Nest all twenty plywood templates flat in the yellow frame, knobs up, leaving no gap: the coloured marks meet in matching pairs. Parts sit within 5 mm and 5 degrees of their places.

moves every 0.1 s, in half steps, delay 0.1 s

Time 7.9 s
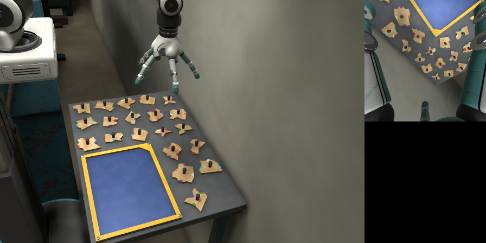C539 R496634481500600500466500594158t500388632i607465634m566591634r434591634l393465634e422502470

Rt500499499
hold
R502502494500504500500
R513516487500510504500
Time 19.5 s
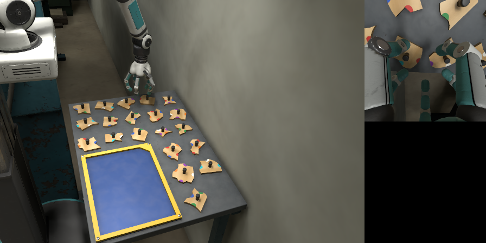C539 R463707571496600496408499540073t500447647i539488647m524533647r476533647l461487647e434556532

R533514520506480496500t500511500i488504500m493490500r507490500l512504500
R521508514504486496500t500511499i488504499m493490499r507490499l511504499
R510502505t500511499i494502499m496495499r504495499l506502499
R502498500t500511500i495502500m497496500r503496500l505501500
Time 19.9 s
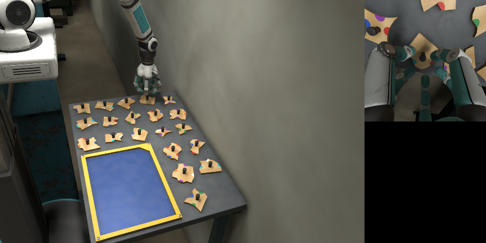C539 R471711576499600499403500525045t500461647i525492647m515521647r485521647l475492647e436563532

Rt500511500m499498500r501498500
Rt500508500i499500500m500499500r500499500l501500500
Rt500507497i489503495m494491495r506491495l511504495
R498500498t500501500i499500500m499500500r501500500l501500500
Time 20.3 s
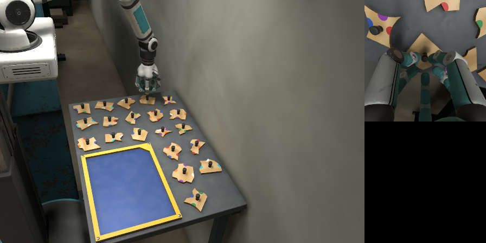C539 R471711576500600500403500525030t500474647i521493647m513518647r487518647l479493647e436563532

R498514498t500501500i501500500m500501500r500501500l499500500
R500528500t500505498i495502497m496495497r504495497l505502497
R500536498t500500501i502499501m502502501r498502501l498499501
R500532498t500502501i501500501m501501501r499501501l499500501
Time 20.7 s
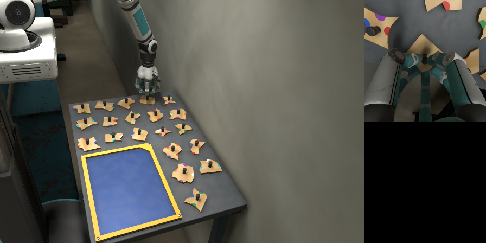C539 R471714576500600499403500525023t500478646i518494645m511515645r489515645l482494645e437566532

R498524496t500504501i500500502m500500502r500500502l500500502
R498512498t500509500
Rt500505500i497501500m498497500r502497500l504501500
R498498498t500504500i496501500m497496500r503496500l504501500
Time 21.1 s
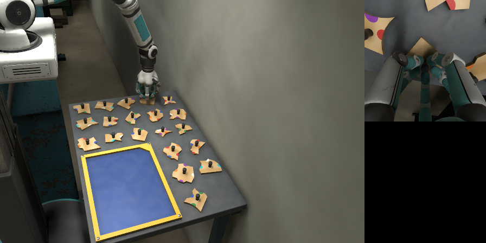C539 R471720576500600499403500525019t500483646i517494646m510514646r490514646l483495646e437571533

Rt500503500i496501500l504501500
R498494498t500501500i498501500m499498500r501498500l502501500
R498478498t500505497i494502496m496494495r504494495l507503496
R498458494500502500500t500510494i488504492m491488491r509488491l513505491
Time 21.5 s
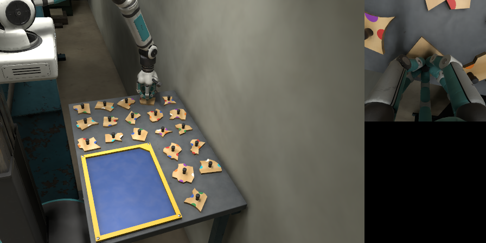C539 R471720576500600500403500525013t500486647i514495647m509512647r491512647l486495647e437571533

R493442479500512500500t500511493i487504491m491488490r509487490l515505490
R487442459500524500500t500509495i490503494m493490493r507490493l512504493
R479458430500544500500t500509494i489504493m492489492r508489492l512504492
R471478406500560500500l513504492
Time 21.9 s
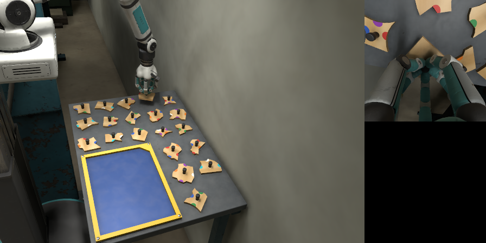C539 R470709572500600500406500534010t500487646i512496645m508511645r492511646l487496645e436559531

R466490391500570500500t500510494i488504492m491488491r509488491l514505491
R464496385500574500500t500512494i486504491m490487490r510486490l516505490
R462498383500576500500t500513492i484505489m489485488r511484488l518506488
R462498385500576500500t500514492i483505489m488484487r512484487l519506487
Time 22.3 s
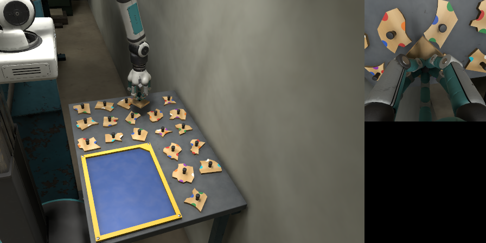C539 R463707550500600500434500575010t500487646i512496645m508511645r492511646l488496645e439548524

R462498385500574502500t500514491
R462498383500574502500
R464498383500576500500
R464498383498576500500
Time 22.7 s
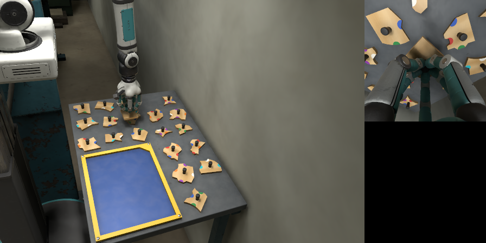C539 R455707525500600500485500599010t500488645i512496645m508511645r492511645l488496645e444543515

R460500383500574502500
R460500383500576500500
R462500383500576500500t500511493i486504492m490487490r510486490l516505490
R462498385500576500500t500513492i484505490m489485488r511485488l518506488
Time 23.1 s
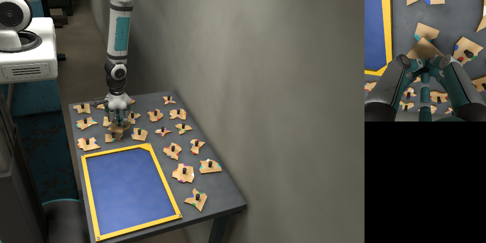C539 R447707500500600500541500591010t500488645i512496645m508511645r492511645l488496645e452542502

R462498385498576500500t500512493i486504492m490487490r510486490l516505490
R464498387498574500500t500513492i484505490m489485488r511485488l518506488
R467502397498572500500t500514491i483505489m488484487r512484487l519506487
R470504410498566500500
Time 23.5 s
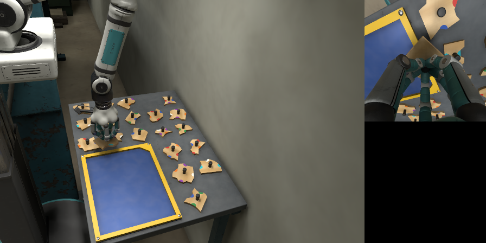C539 R439707475500600500584500554010t500487645i512496645m508511645r492511645l488496645e462545479

R479508434498550500500
R487508457500534500500
R491506479500518500500t500512494i486504492m490487490r510486490l515506490
Rt500509495i489503494m492489492r508489492l512505492
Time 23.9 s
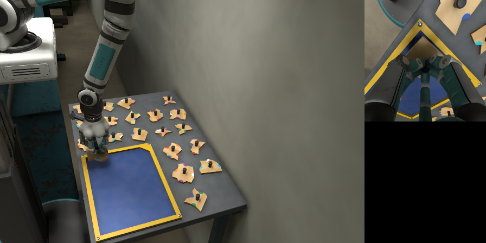C539 R435708460500600500598500518010t500488645i512496645m508511645r492511645l488496645e465548458

hold
Rt500510494l513504492
hold
hold
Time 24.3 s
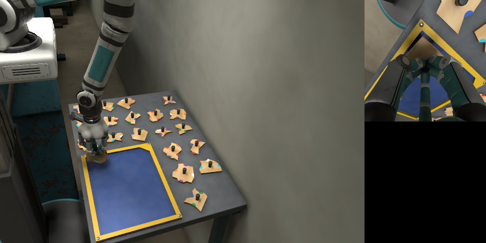C539 R435709460500600500599500515010t500487646i512496645m508511645r492511645l488496645e465549457

R498516498500496500500
R498534498500492500500
R498538500
R498530500
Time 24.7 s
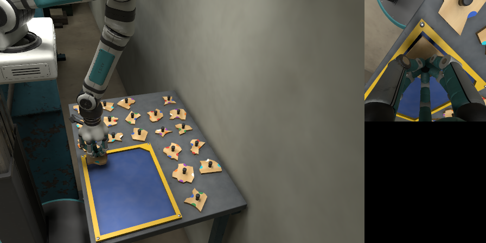C539 R435712460500600500598500518010t500487646i512496645m508511645r492511645l488496645e466553457

R498522500
R496518500
R494512500
R496508500
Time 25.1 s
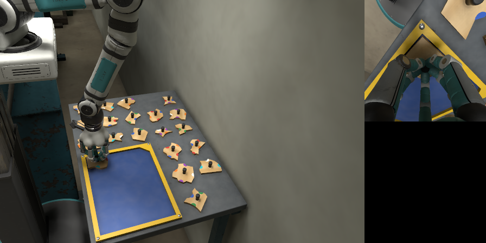C539 R434718460500600500598500519010t500487646i512496645m508511645r492511645l488496645e468560457

hold
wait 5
R496500500
hold
Rt500511493i488503493m491489491r509488491l514505491
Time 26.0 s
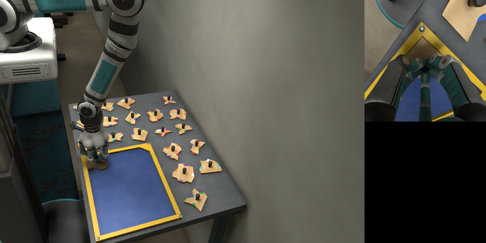C539 R434719460500600500598500519010t500487646i512496645m508511645r492511645l488496645e469561457

R498500500t500510494i489502494m492490492r508489492l513504492
hold
Rt500505497i494501497m496495496r504494496l507502496
R498502500t500500501i500501500m500500501r500499500l501500500
Rt500499500i501500500m500501500r500501500l499500500
hold
Rt500499499i501499499m500500499r500501499l499500499
Ri501499500m501501500
R498488500t500495500i505498500m503504500r497504500l495498500
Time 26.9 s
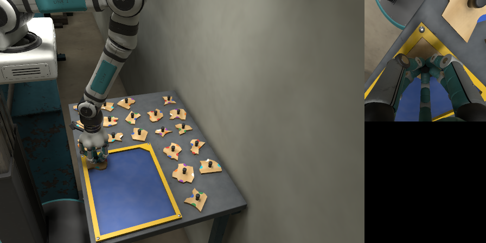C539 R434720460500600500598500519014t500485646i514495645m509512646r491513646l486495646e469562457

R498466500t500494501i506498501m504506501r496505501l494498501
R508456499500496498500m503504501r497504501
R526460500500490498500
R556472502500478500500t500499500
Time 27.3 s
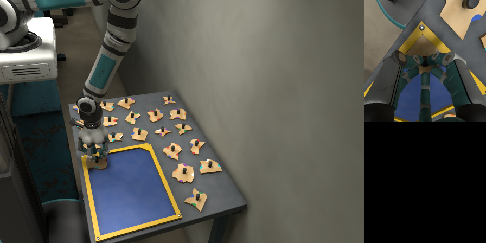C539 R435714460500600500598500520025t500480646i519493646m512517646r488517646l481494646e467555457

R586484504500466502500
R606490504500458500500
R616494504500454500500
R618498505500454500500
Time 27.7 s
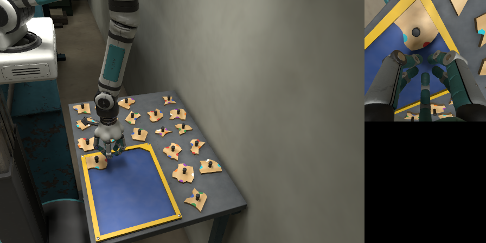C539 R452710461500600500591500542026t500479646i520493646m512517646r488517646l480493646e464546460

R618500505500454500500
R618498505500452500500
R620498505500452498500
R620498507500454498500
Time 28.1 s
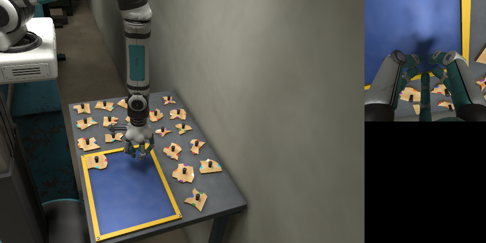C539 R478710462499600500570501571026t500479646i520493646m512517646r488517646l480493646e464546462

R618498505500454500500
R618498505500454500500
R620498505500452498500
R620498507500452498500
